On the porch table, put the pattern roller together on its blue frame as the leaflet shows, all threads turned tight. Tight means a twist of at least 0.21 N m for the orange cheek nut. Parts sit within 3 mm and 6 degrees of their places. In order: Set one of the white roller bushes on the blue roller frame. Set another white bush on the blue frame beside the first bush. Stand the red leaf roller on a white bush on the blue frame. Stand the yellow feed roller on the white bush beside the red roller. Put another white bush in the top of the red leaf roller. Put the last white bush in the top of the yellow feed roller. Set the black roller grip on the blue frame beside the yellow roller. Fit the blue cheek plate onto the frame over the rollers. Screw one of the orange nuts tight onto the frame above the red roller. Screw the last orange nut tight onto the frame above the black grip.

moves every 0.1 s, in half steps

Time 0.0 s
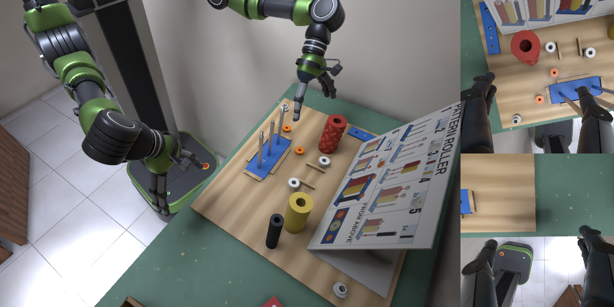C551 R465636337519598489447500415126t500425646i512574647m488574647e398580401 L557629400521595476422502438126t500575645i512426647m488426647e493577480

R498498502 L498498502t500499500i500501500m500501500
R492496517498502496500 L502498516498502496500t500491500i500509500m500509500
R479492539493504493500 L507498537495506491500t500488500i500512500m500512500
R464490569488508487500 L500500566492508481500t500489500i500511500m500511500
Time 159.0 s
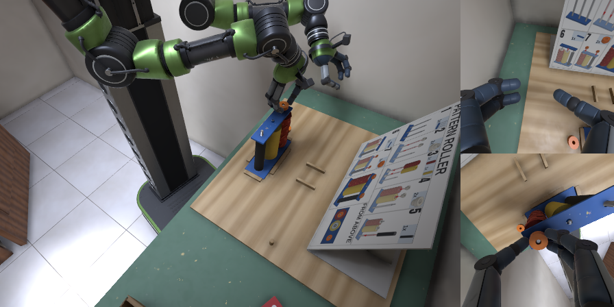C551 R534623395500600499420499441025t500478644i512520646m488521646e433577385 L582627421559571461445500416046t500532629i512469631m488469631e473582458

R496500501500370500500
R498498500502364500500
R498496500502362500500
R498496500502362500500i500502500m500501500
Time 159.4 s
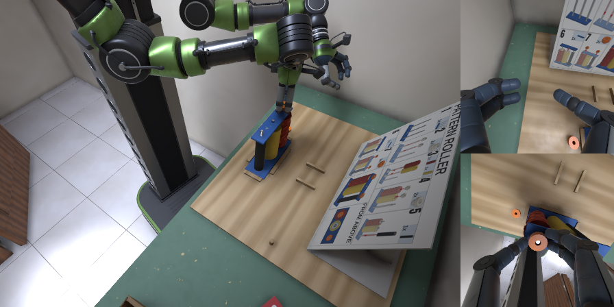C551 R534623395501600499487499401027t500477644i512521646m488523647e443572382 L583627421559571461445500416046t500532629i512469631m488469631e473582458

R496496501502362502500t500499501i500503500
R494496501502388502500t500498501i500499500m500498500
R496496501502432502500t500505499i500494499m500494499
R496498501t500516494i500485496m500486496
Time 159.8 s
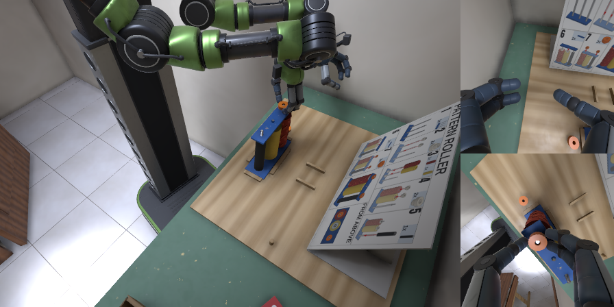C551 R534623395501600500545500411024t500478644i512519646m488520646e454566382 L583627421559571461445500416046t500532629i512469631m488469631e473582458

Rt500502500i500498500m500497500
R496498501500524500500t500505499i500498499m500495498
R498498498498570500500t500515495i500490497m500486496
R498500500500608500500t500525489i500482493m500479492
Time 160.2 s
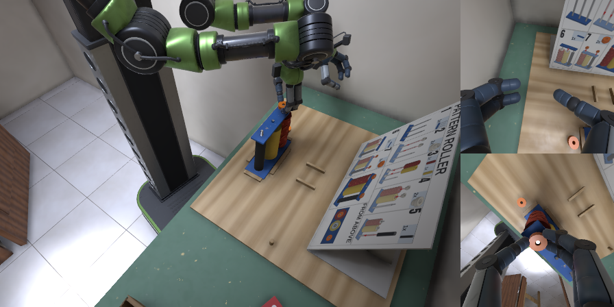C551 R534623395500600499525499403020t500480644i512516645m488519646e453567382 L583627421559571461445500416046t500532629i512469631m488469631e473582458

R498498500500628500500t500522490i500484494m500480492
R496498501502636500500i500486495m500481493
R496498501502638500500t500519492i500487495m500482493
R496498501500638498500t500518493i500488496
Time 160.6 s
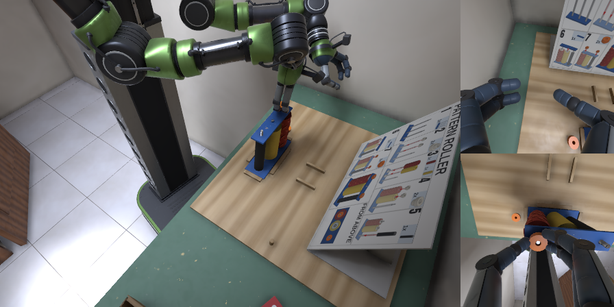C551 R534623395499600499448499415019t500481644i512516645m488519646e441574383 L583627421559571461445500416046t500532629i512469631m488469631e473582458

R496498501500638498500m500483494
R498498502499612496500t500509497i500494498m500491497
R498498502501570496500t500500499i500499500m500499500
R498498502499506496500t500498500i500501500m500501500
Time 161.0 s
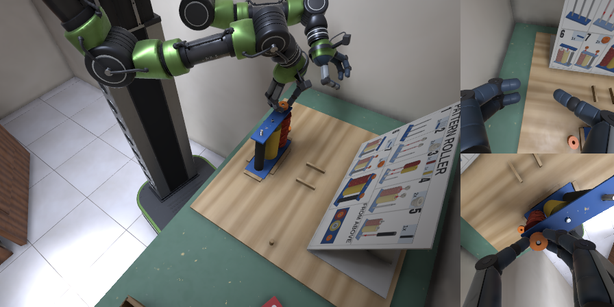C551 R534623395499600500409499458022t500480644i512517646m488520647e433577385 L582627421559571461445500416046t500532629i512469631m488469631e473582458

R498498502500442498500t500497500i500502500m500502500
R498500502500394500500t500498500m500502500
R498500502500372500500
R498498502502364498500
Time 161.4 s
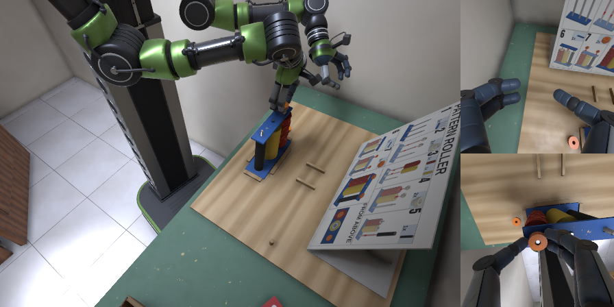C551 R534623395499600499448498414026t500477644i512520646m488522647e438575383 L583627421559571461445500416046t500532629i512469631m488469631e473582458

R498496500502362500500t500501500i500500499
R496496501502360500500
R496496501502362502500
R496496501502388502500t500497501i500502501m500499500
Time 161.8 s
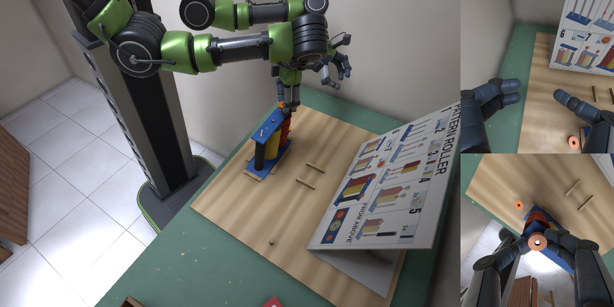C551 R534623395501600499528499404026t500477644i512519645m488522647e450569382 L583627421559571461445500416046t500532629i512469631m488469631e473582458

R496496501502432502500t500508498i500494499m500491497
Rt500520493i500485496m500482494
Rt500528487i500479492m500477491
R496498501500526500500t500525488
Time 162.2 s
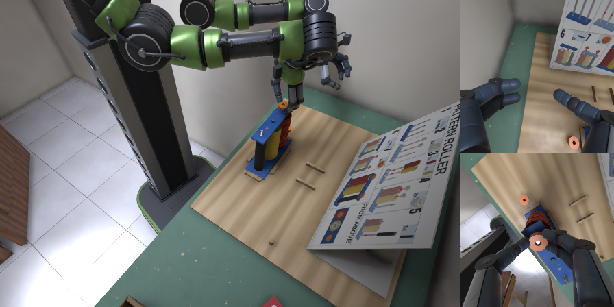C551 R534623395500600500546500411019t500481643i512516645m488519646e455565382 L583627421559571461445500416046t500532629i512469631m488469631e473582458

R496498499500570500500
R498498498500608500500t500523490i500483494m500479492
R498496498500628500500t500519492i500486495m500481493
R498496498500636500500t500521491i500485494m500480493
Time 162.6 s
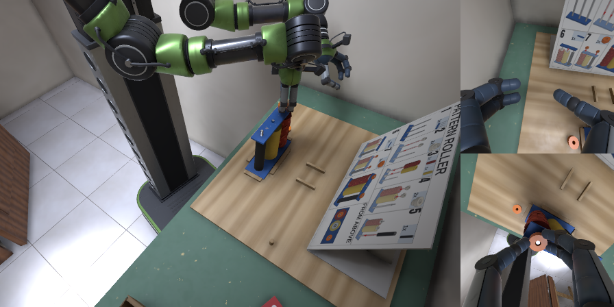C551 R534623395500600499487499401019t500481643i512515645m488519646e447570382 L583627421559571461445500416046t500532629i512469631m488469631e473582458

R496498501502638498500i500485494
R496498501502638498500t500520491i500486494m500481493
R496498501502638498500t500520492i500486495
R498496502501614496500t500510497i500493498m500490497
